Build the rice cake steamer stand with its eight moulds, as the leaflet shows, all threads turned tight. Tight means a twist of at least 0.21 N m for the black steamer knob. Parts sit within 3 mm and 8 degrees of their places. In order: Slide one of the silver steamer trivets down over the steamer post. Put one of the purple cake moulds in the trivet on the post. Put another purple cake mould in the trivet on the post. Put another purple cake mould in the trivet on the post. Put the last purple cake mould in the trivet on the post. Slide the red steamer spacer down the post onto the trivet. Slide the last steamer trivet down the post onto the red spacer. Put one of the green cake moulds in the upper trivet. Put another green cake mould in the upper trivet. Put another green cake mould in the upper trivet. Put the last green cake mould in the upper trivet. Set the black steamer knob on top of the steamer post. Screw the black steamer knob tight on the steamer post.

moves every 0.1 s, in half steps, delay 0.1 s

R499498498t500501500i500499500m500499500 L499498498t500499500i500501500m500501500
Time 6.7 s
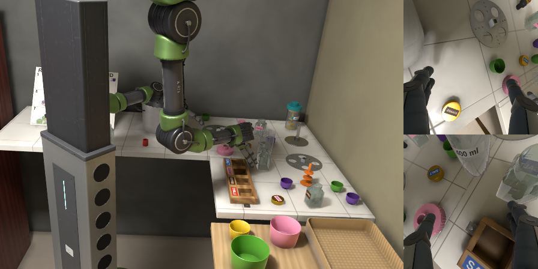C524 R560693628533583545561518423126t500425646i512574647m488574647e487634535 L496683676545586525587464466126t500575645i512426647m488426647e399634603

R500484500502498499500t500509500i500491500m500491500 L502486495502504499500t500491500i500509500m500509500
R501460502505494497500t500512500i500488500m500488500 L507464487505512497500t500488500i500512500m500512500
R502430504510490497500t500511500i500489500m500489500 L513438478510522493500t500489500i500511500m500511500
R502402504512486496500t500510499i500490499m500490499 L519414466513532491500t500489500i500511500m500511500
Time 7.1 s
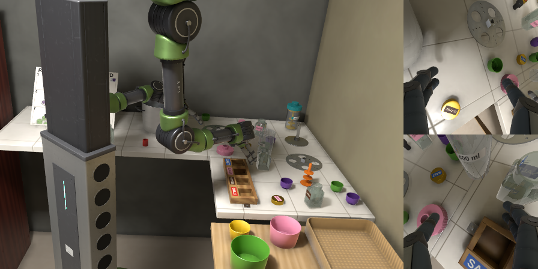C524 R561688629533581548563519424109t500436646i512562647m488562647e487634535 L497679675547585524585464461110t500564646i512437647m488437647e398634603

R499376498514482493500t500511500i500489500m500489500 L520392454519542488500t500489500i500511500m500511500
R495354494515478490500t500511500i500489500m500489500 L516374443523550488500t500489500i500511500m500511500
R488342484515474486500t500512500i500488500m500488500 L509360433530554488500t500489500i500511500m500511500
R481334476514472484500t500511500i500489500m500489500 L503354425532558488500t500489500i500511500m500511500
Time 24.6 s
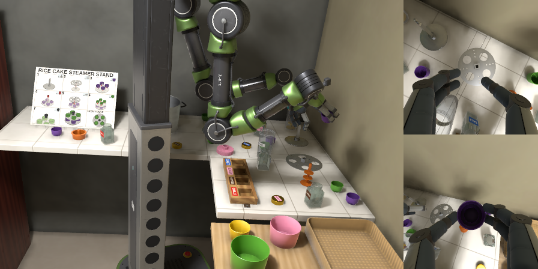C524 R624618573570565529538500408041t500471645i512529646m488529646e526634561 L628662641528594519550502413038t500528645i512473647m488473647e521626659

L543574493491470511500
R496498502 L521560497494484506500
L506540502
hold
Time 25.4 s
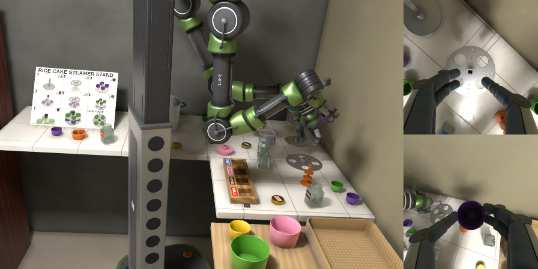C524 R624618573570565529538500408041t500471645i512529646m488529646e526634561 L636676639519597518564502423038t500528645i512473647m488473647e528622657

L497510501
L497528501
L497552501
L499572502
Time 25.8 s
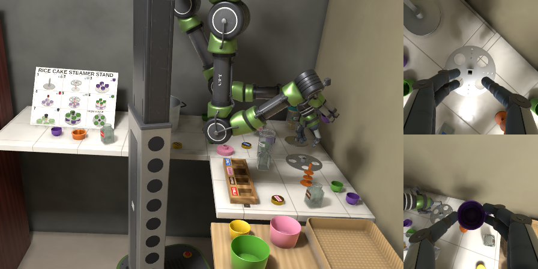C524 R624618573570565529538500408041t500471645i512529646m488529646e526634561 L636679639519597518564502423039t500528645i512473647m488473647e529622657

L498584503
L498586503
L496576502
L497560501
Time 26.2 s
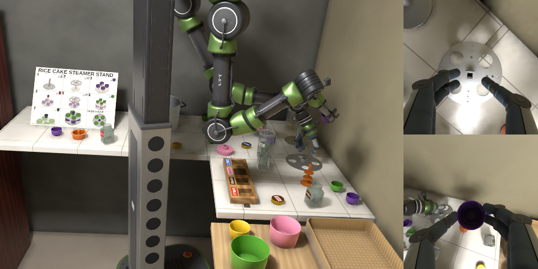C524 R624618573570565529538500408041t500471645i512529646m488529646e526634561 L636692639518597518564502423039t500528645i512473647m488473647e531621657

L497542501
hold
hold
hold
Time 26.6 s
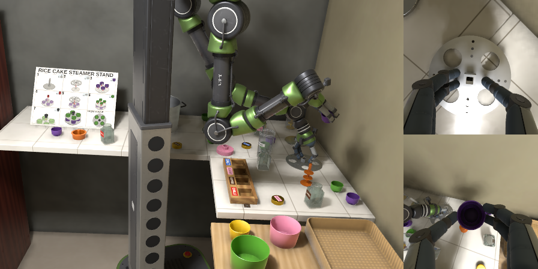C524 R624618573570565529538500408041t500471645i512529646m488529646e526634561 L636699639519597518564502423039t500528645i512473647m488473647e532620657

hold
Lt500497501i500505500m500505500
L496498502t500489501i500512500m500512500
Lt500488500
Lt500496499i500503499m500503499
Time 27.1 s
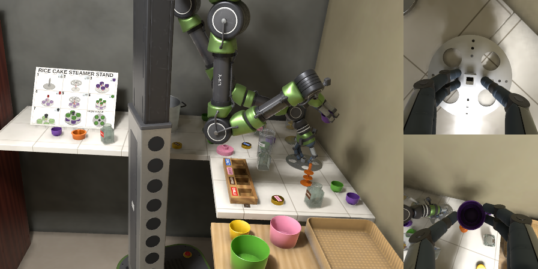C524 R624618573570565529538500408041t500471645i512529646m488529646e526634561 L636699639519597518564502423027t500523646i512479647m488479647e532620657

Lt500495497i500505498m500505498
Lt500495497
Lt500492498i500507499m500507499
L497498501i500507499m500507499
Lt500492498i500508498m500507498
L497494501t500491497
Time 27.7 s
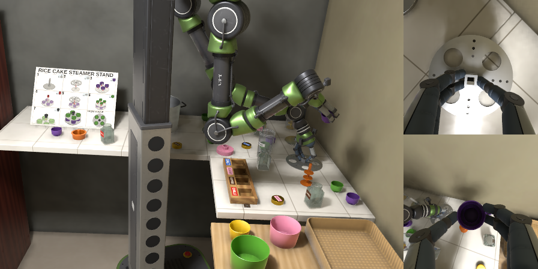C524 R624618573570565529538500408041t500471645i512529646m488529646e526634561 L636699639519597518564502423018t500518645i512483647m488483646e532620657

L496476502t500490497i500508497m500508497
L498454506t500489496i500509497
L500430522
L506414542500498500500
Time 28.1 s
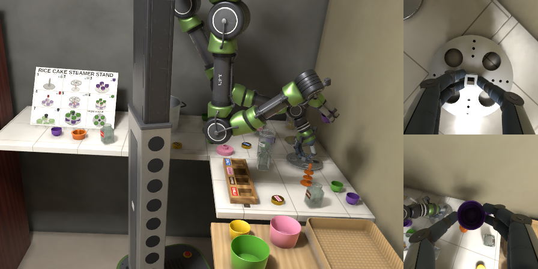C524 R624618573570565529538500408041t500471645i512529646m488529646e526634561 L636694640519597518563502423017t500518645i512483647m488483646e530621657

L509404570500496500500t500489496i500510496m500510497
L512400594t500487495i500511496m500511496
L514398613500496500500t500486495i500512496m500512496
L517398619500496500500
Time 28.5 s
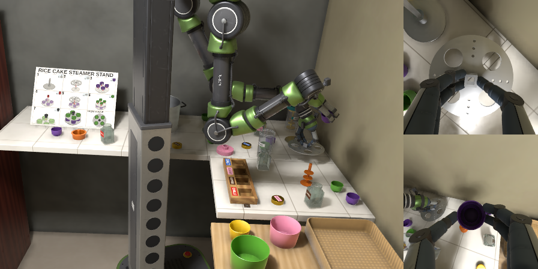C524 R624618573570565529538500408041t500471645i512529646m488529646e526634561 L638679653519597518565502424017t500518645i512484646m488484646e529622662

L517404619500494500500
L516416614m500511496
L514440605502496501500
L512466594502496501500
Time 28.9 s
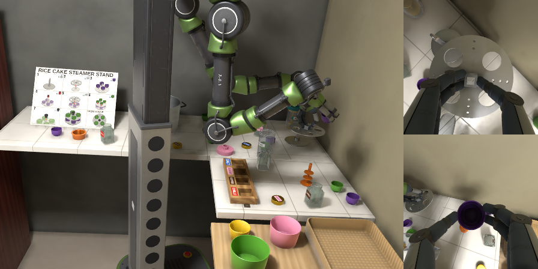C524 R624618573570565529538500408041t500471645i512529646m488529646e526634561 L641665671518597519567502426017t500517645i512483647m488484646e533620668

L507494572
L506510549t500488495
L501514527
hold
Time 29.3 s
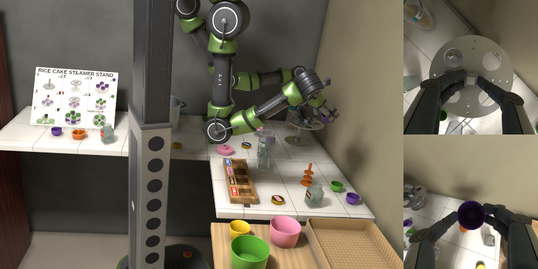C524 R624618573570565529538500408041t500471645i512529646m488529646e526634561 L642666681517597519568503426017t500517645i512484647m488484646e535618672

hold
hold
hold
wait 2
L480492513
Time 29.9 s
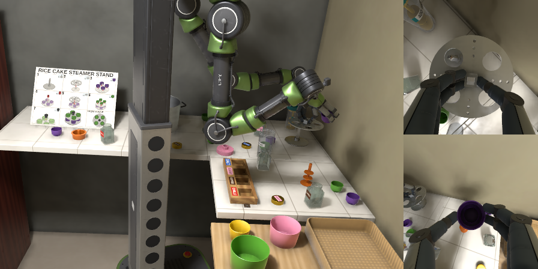C524 R624618573570565529538500408041t500471645i512529646m488529646e526634561 L642666681517597519568503426017t500518645i512484647m488484646e535618672

L461488527500504500500
L436482546500506500500
L420478560500508500500
L401474574500510500500
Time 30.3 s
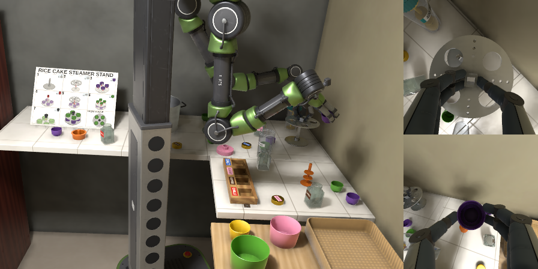C524 R624618573570565529538500408041t500471645i512529646m488529646e526634561 L635664687518597519566503425017t500518645i512484647m488484646e529622673

L389472585500510500500
L379470593502512501500
L374468596502512501500
L371466597502512501500
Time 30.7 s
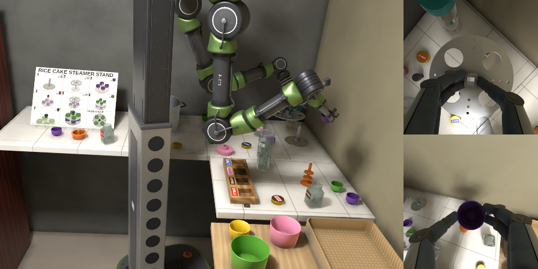C524 R624618573570565529538500408041t500471645i512529646m488529646e526634561 L617660700519596518561503421017t500518645i512484647m488484646e517627677

L371466597502512501500
L377468591501512503500
L386470585501512503500
L401474574501510503500
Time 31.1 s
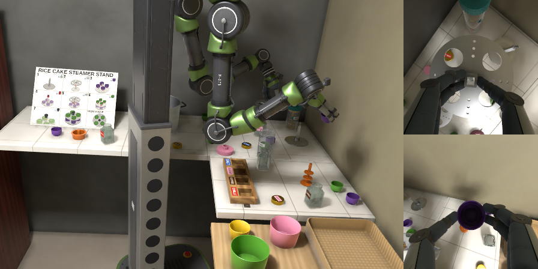C524 R624618573570565529538500408041t500471645i512529646m488529646e526634561 L598655715520596517556503417017t500518645i512484647m488484646e507630679

L415478564502508501500
L431482550502506501500
L449486538
L466490523
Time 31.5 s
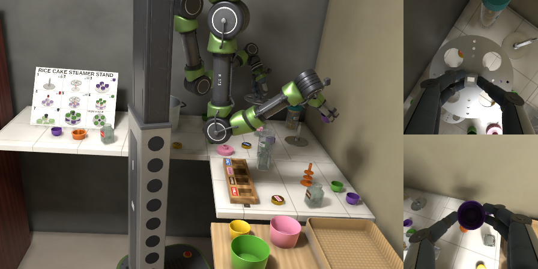C524 R624618573570565529538500408041t500471645i512529646m488529646e526634561 L586652724521596517552503415017t500518645i512484647m488484646e503631680

hold
hold
hold
hold
B497500498
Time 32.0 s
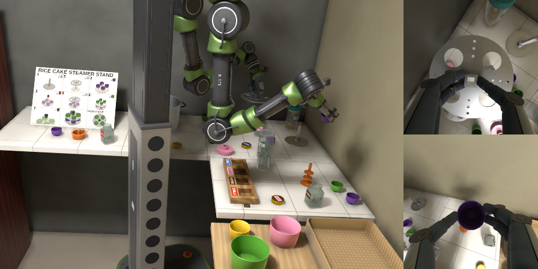C524 R624618573570565529538500408041t500471645i512529646m488529646e526634561 L584651726520596517552504415017t500518645i512484647m488484646e502631681

B487499493
B472498485
B458497477
Li500513495m500512496 B447497471
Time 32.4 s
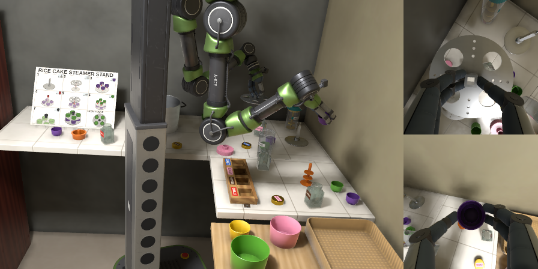C524 R615619565571565526535500406041t500471645i512529646m488529646e515634556 L581652719520597516549504413017t500518645i512484647m488484646e496631675

B440496467
B436496465
B438497466
B444497469
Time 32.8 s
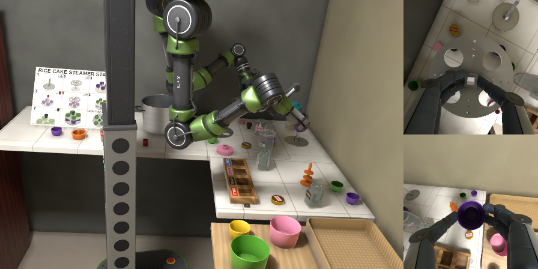C524 R584618540574564520525500403041t500471645i512529646m488529646e486634543 L565651697523596514540504408017t500518645i512484646m488484646e479631664

B454498474
B465498480
B479499488
B493499493
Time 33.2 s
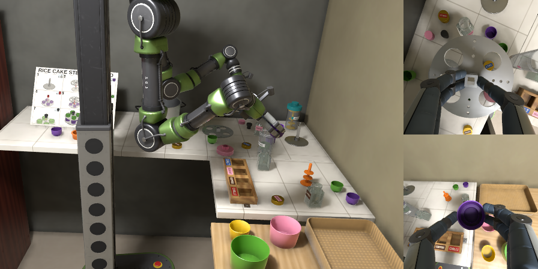C524 R566618528575564515520500402041t500471645i512529646m488529646e468634536 L557651686524596513535504406017t500518645i512484646m488484646e469631658

B503499489
B508497477
B512495463
B515494450
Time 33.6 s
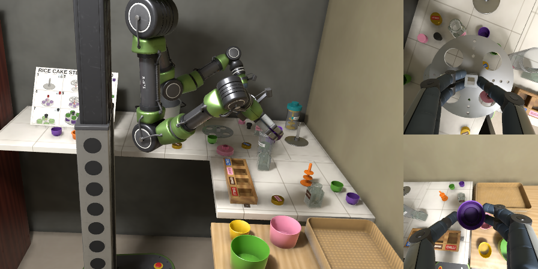C524 R566618521575565510513500401041t500471645i512529646m488529646e468634534 L566652679524597511529504404017t500518645i512484646m488484646e476631655

B517493439
B518492431
B520491426
B521490423
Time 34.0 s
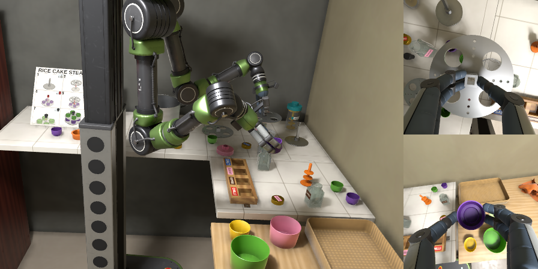C524 R558618495576565496494500400041t500471645i512529646m488529646e465634527 L589651649526596506510504401017t500518645i512484646m488484646e496631644

B522490423
B521491426
B519492432
B517493440
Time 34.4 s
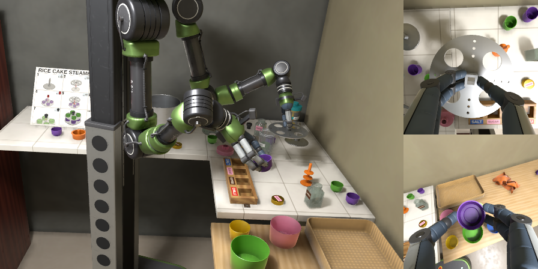C524 R545618468573565480473500404041t500471645i512529646m488529646e460634519 L608652612526597501488504401017t500518645i512484646m488484646e515631628

B514494450
B510496463
B506497477
hold
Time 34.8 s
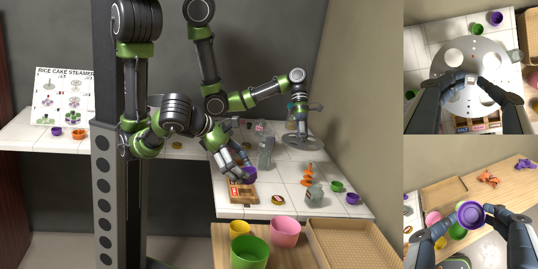C524 R535618455571565471462500407041t500471645i512529646m488529646e457634516 L614651591526596498477504403017t500518645i512484646m488484646e524631617

hold
hold
hold
hold
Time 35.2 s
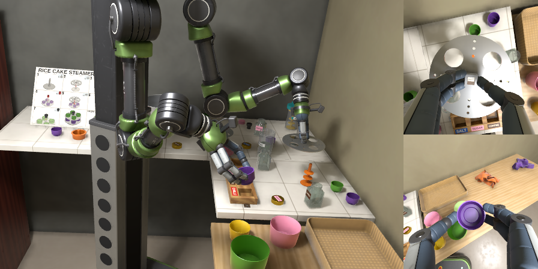C524 R535618455570565471462500408041t500471645i512529646m488529646e457634516 L614651592526596498477504403017t500518645i512484646m488484646e524631617

hold
hold
hold
hold
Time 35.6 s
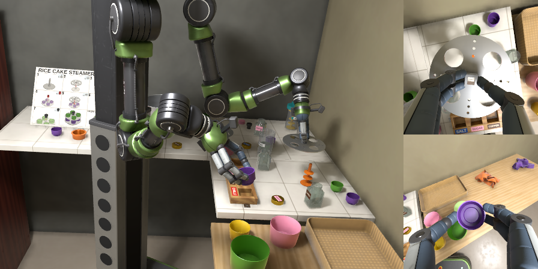C524 R535618455570565471462500408041t500471645i512529646m488529646e457634516 L614651591526596498477504403017t500518645i512484646m488484646e524631617

L497498507500498500500
L503500526500488500500
L510504551500474500500
L518508580500458500500
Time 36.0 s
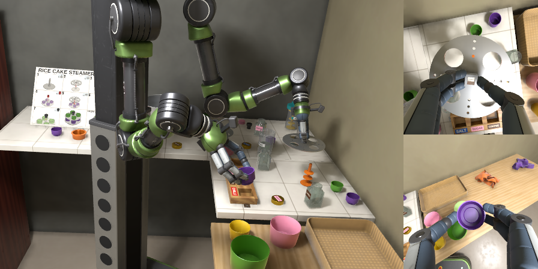C524 R535618455570565471462500408041t500471645i512529646m488529646e457634516 L615652594526596499482504402017t500518645i512484646m488484646e524631618

L526512607500446500500
L531514633500434500500
L536516650500424498500
L539518662502418498500
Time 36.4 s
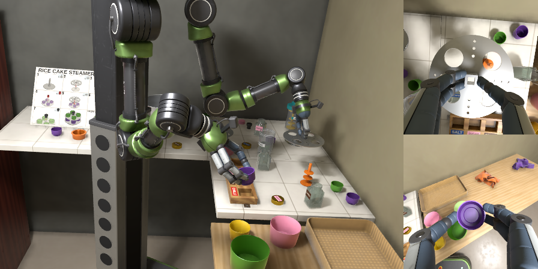C524 R535618455570565471462500408041t500471645i512529646m488529646e457634516 L620654613525597507514503401017t500518645i512484646m488484646e523631621

L540520667502414500500
L542520669502414500500
L543518671502412500500t500488496m500512495
L543518671502412500500
